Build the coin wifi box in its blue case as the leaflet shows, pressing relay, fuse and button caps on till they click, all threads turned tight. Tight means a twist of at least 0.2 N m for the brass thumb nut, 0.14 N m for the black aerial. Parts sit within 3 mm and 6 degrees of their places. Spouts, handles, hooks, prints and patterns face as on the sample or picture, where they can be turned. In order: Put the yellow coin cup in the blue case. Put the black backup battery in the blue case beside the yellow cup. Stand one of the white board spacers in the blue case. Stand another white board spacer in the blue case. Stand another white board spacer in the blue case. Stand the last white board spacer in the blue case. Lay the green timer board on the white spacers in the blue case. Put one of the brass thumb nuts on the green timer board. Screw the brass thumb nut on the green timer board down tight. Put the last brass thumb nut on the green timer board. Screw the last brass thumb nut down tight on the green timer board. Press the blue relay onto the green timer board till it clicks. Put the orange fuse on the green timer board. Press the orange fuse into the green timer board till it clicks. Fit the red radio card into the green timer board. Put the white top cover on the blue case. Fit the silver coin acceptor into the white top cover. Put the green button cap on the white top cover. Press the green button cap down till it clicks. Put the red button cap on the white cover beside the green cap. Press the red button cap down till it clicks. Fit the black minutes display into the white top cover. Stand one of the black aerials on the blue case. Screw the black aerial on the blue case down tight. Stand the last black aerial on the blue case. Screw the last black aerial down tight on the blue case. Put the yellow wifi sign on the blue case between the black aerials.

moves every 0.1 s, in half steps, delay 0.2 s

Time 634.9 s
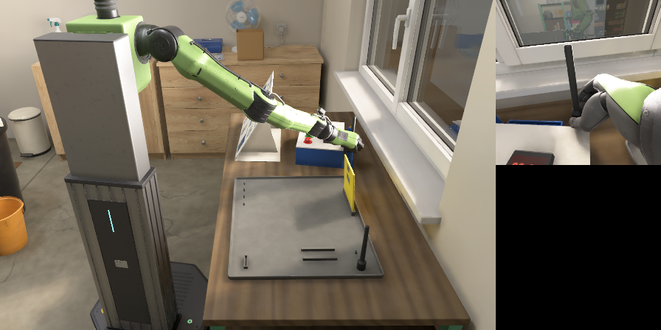C530 R601686605532577556592489463023t516527624i524565625m506565625r490540566e509619550

Rt499504499i499498499m500498499
R498500501498506501500t500516496i499493498m499493497r500500498
R496500502499514503500t501528491i498488496m499488494r500500497
R498498501499520503500i498488495
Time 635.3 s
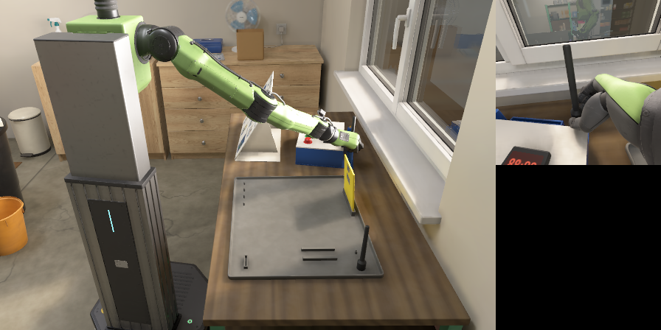C530 R601686604530576557593489465021t517526624i524562626m507562626r490540566e510618549

R498498501499520503500t501519494i498490496m500490495r500500497
R498498501499520503500r500500497
R498498501499522503500
R498496501499522503500r500500497
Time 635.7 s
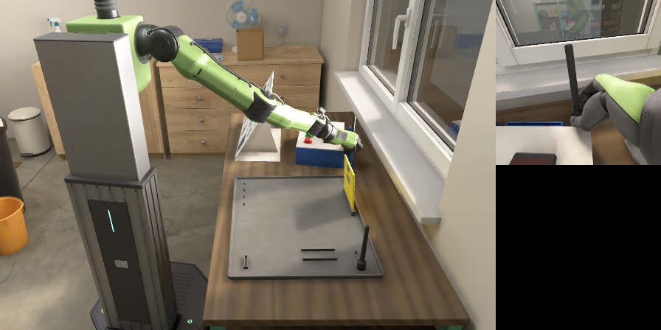C530 R601686605535577553589490455017t515529624i524561625m506562625r490540563e509619551

R498496501499522503500
R498496501500520504500t503518494m499488495r500501497
R498496501500520504500
R498496501500522504500t505521493i498489496m499486494r500501498
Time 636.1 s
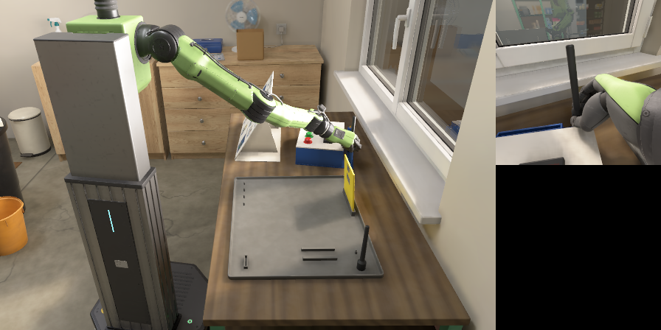C530 R601686605541579546581492442017t514530624i524561625m507563626r490540559e509621554

R500494500500522504500t506524492i498488496m499485493r500501499
R500494500500522504500t507526490i498486495m499483492r500501499
R499494498502520505500r500501499
R499494498502520505500m498483491r500501499
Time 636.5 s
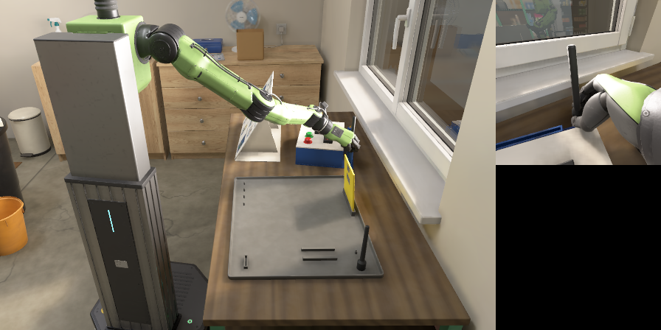C530 R601686605544580540572495431017t513530623i524561625m507564626r490541557e508622560

R500494500502520505500t509526490
R500494500505522507500
R497496499505522507500t511527489i497488495
R497496499505520507500
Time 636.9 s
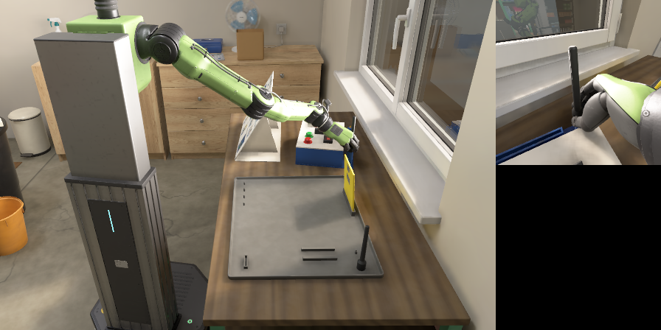C530 R601685605546582535562499421016t512530623i525560625m506564626r490543556e508622566

R497496499507518506500
R497496499509518505500
R497496499508518503500t513527489m499482491
R497496499505512502500
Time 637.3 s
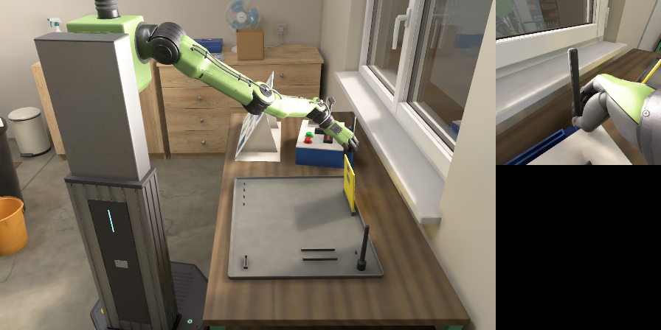C530 R601685605547582532550505413016t511530623i524559625m506564626r490543556e508621572

hold
Rt515528489
R498496501
Rt512522493i498492497m499486494
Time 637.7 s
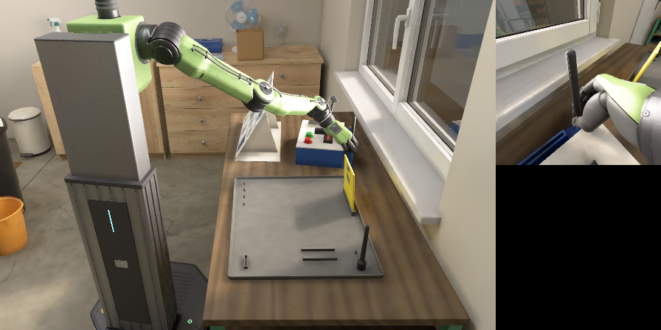C530 R601685605548582531543508410016t511530623i524559624m506564625r490543556e508620575

R498496501498498501500t504508498i499497499m500495498
R498496501497492499500t500499500i500501500m500501500
R497496499495490498500t500498500i500502500m500502500
R497498499494488496500t500497500i500503500m500503500
R497498499493482494500t500496500i500504500m500504500
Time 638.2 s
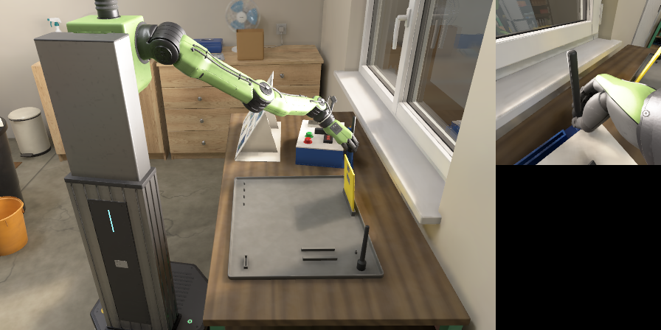C530 R601685605548582531546507412020t511528624i524561625m506565626r490543556e508620575

R500500500494476492500t502496500i500507500m500504500r500498504
R500502500493470490500t503498500r500497506
R499502498493468490500r500497507
R499502498496468491500t502500501r500499506
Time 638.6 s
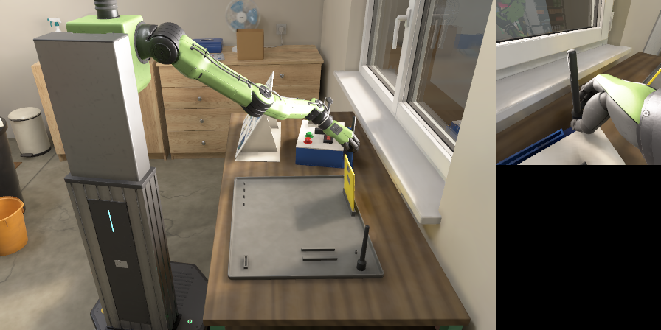C530 R601685605547582534558500419029t512524624i524567625m506570626r490541558e508621568

R501502497498466490500
R501504497500466491500i499501501r500501503
R501502497501466493500
R501502497502466495500
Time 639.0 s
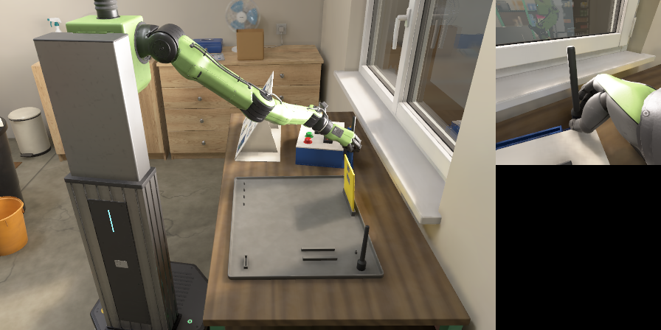C530 R601685605543580542576493435031t515524625i524569625m506570626r490540565e508622558

R501502497502466495500t500505500i500495500m500495500
R500502496502468495500t499505500i500494500m500494500
R501502497500470496500t499505500i500494500m500494500
R501500497501482497500t499500500i500494500m500494500
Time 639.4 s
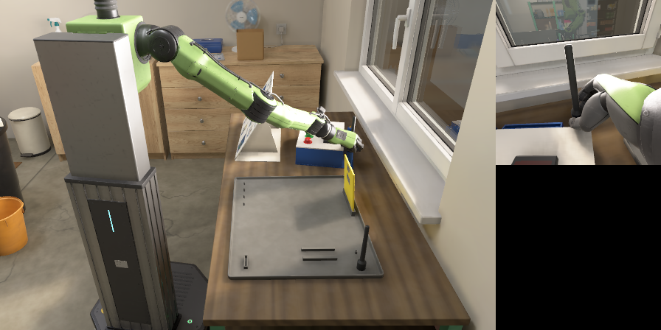C530 R601686605535577553589490456026t516527625i524568626m506568626r490540566e509620551

Ri500494499m500498499
R502500499500500500500t499506498i500496499m500496498
Rt500520494i499492497m500492496r500500498
R498500501498508501500t502531489i498488496m499487495r500500497
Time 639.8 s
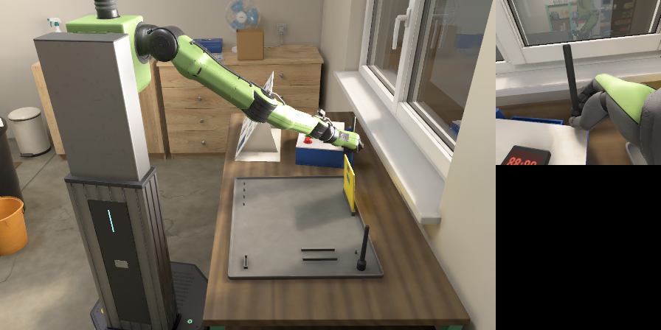C530 R601686604530576557593489465021t516527625i524562626m506563626r490540566e510618549

R498498501499514503500t502533487i497485495m499486494
R498498501499518503500i497485494m499486494r500500497
R500498500499520503500m499485493r500500497
R500498500499522503500t504531487
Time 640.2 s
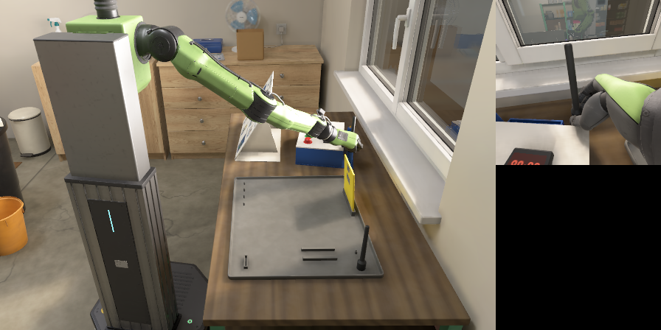C530 R601686605533577555591490460017t516530624i524562626m506563625r490540563e509619550

R500498500499522503500r500500497
R499498498499522503500
R499496498499522503500
R499496498500522504500t507529488m500483492r500501498
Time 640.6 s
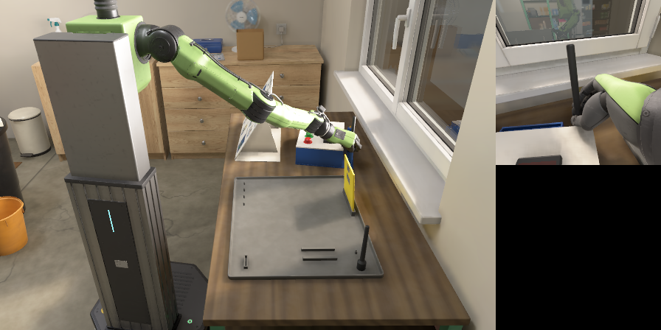C530 R601686605539578549584491447016t513531624i524562625m505564626r490541560e509620552

R499496498500522504500
R498496496500522504500
R500496496500522504500t510528489i497484494m500481491r500501498
R500496496500522504500
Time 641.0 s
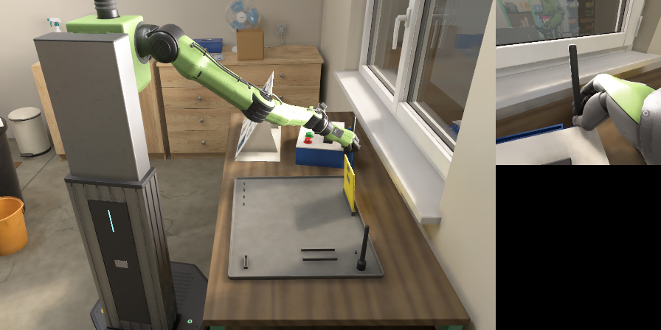C530 R601686606543580543576494435016t511532623i524562625m505565626r490541557e508622557

R500496496501522506500t512528489r500501499
R500496496502524505500
R499496494502524505500t515528489m500480490
R499496494502522505500
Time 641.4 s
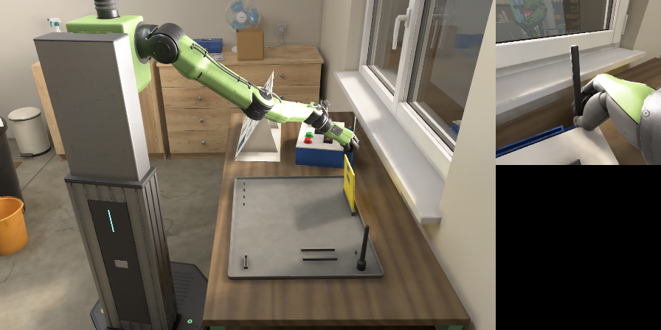C530 R601685606545581537566497425015t509533623i524561625m505565627r490542556e508622563

R499496494504522505500t517528489
R498496495507522506500
R498496495507522506500t519528488m498478489
R498496495507522506500t521528488
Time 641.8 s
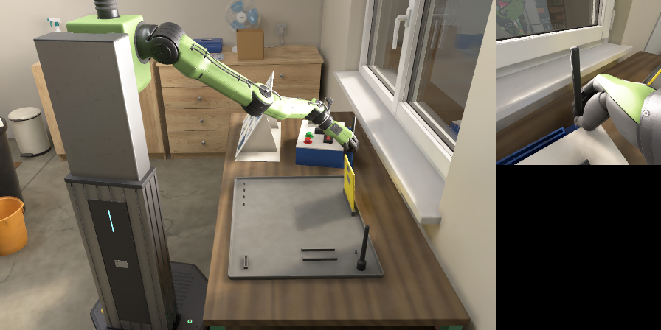C530 R601685606546582533555503417015t508533623i524560625m507566627r490543556e508621570

R498496495506520504500
R495496493503514503500
Rt493519491i499493497m500485493
Rt491516493i499491496m500484493
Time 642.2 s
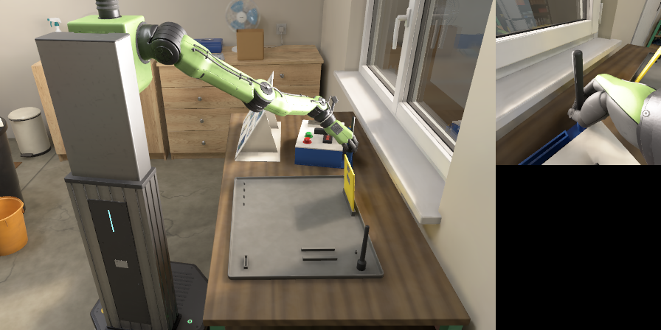C530 R602686605548583531544508410000t528544620i522554623m506561625r490543556e508619575

hold
Rt495512495i499494497m499487494
Rt498505498i499498499m499495498
R495496502t500500499i500501500m499500500
Rt500498500i500502500m500502500
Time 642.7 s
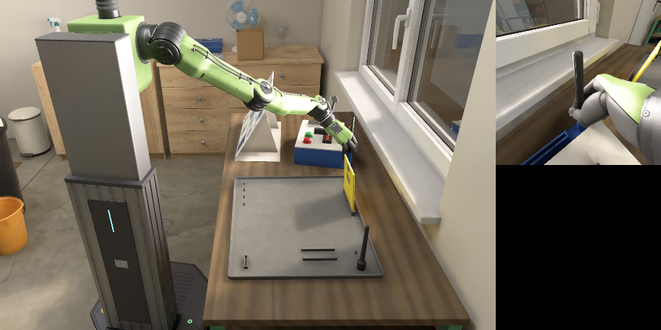C530 R602685605548583530542508410000t526543620i523554623m507562626r490543556e508619576

Rt500497500i500503500m500502499
Rt499496500i500503500m500503499
Rt493487503i500510501m499506499r500498504
Rt489482504i500513501r500499505
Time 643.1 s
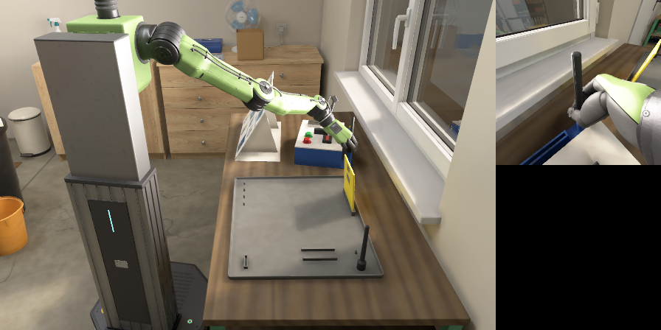C530 R601685605548583530542508410006t528541620i523558624m507566626r490543556e508619576

Rt486480504i501511501m500502500r500499505
Rt490488502i501504501r500499506
Rt497498500m500499500r500499505
Rt501503500
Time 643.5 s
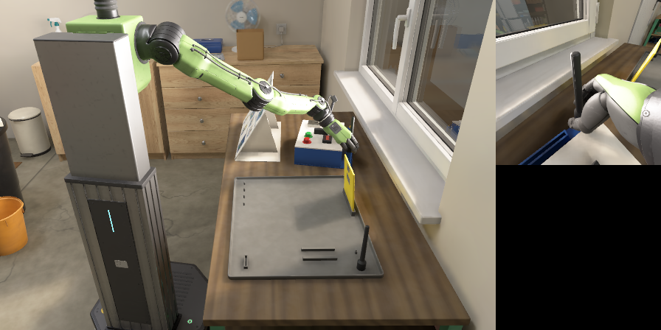C530 R601685605548583530542509410034t516522624i523571625m506571625r490541561e508619576

Rt502504500i500499500
Rr500500501
hold
hold
R496500495494490496500
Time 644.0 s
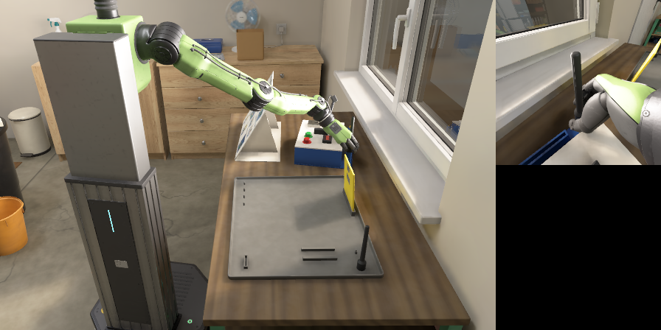C530 R601685605548582530542509410031t515524624i524570626m506570625r490540566e508619576

R492500492490478491500
R492500492488470488500
R498500495491466489500
R499502498493464490500
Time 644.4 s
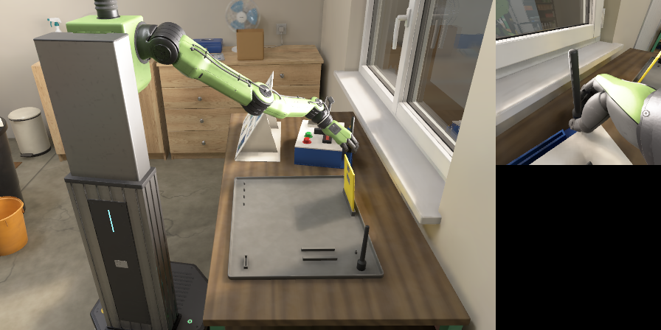C530 R600685604548582531551502414031t515524624i524570626m506570625r490540566e508621571

R500502500496464491500
R501502497500464489500
R500502496500464491500
R502502495501464493500
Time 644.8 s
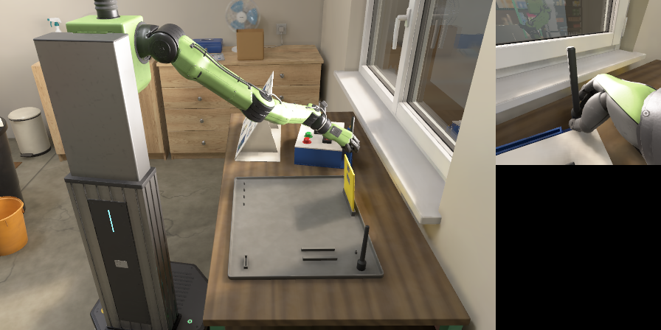C530 R600685604545580539571494430031t515524624i524570626m506570625r490540566e508622559

R501504497502464495500
R504504498502464495500
R504502498500464496500t499504500i500495500m500496500
R502502495500464496500t499504500i500494500m500495500
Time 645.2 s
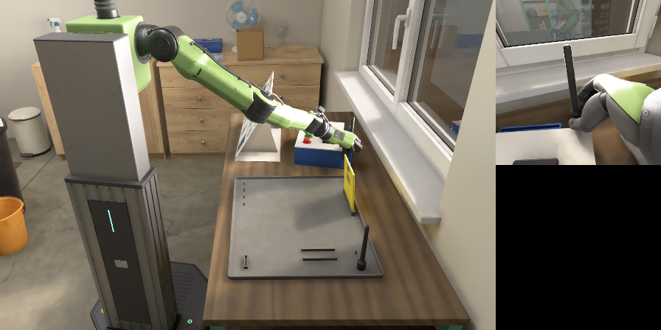C530 R600686604537578551587491451030t516525624i524570626m506570625r490540566e509620550

R500500496500468496500t498499500i500494500m500495500
R503500497501482497500i500494500m500495500
Ri500494500m500495500
R500500500500500500500i500494500m500495500
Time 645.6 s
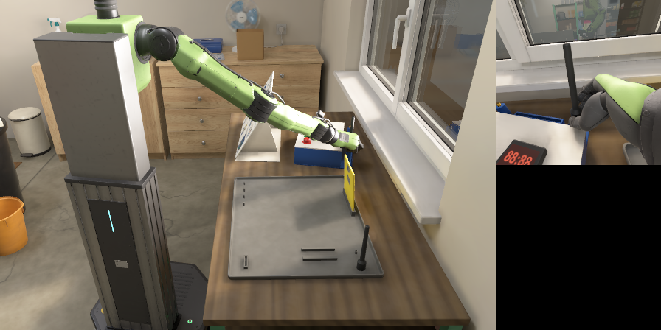C530 R600686603526577559596488473022t517527624i524564626m506565625r490540566e510618547

Ri500499499m500495500
R498500501498506501500t498507499i499495498m500497499
R498500501499514503500t500519495i498489496m500493496r500500497
R496500502501518502500t501530489i497484494m499488493
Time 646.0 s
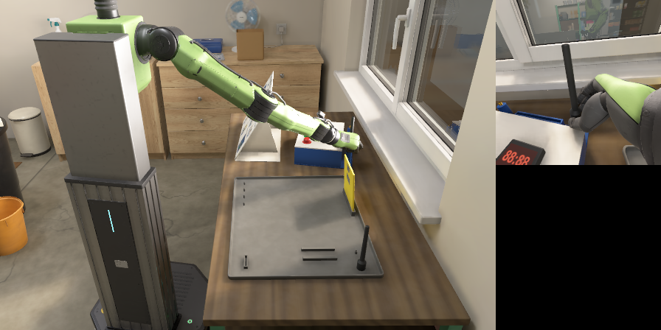C530 R600686603526576559596488473021t517525624i524561626m506561626r490540566e510617547

R498498501501520502500t502531488i497483493m499486492r500500497
R498498501501522502500t501522492i497486495m499490495r500500497
R498498501499522503500t502520494i497487496r500500497
R498498501499520503500r500500497
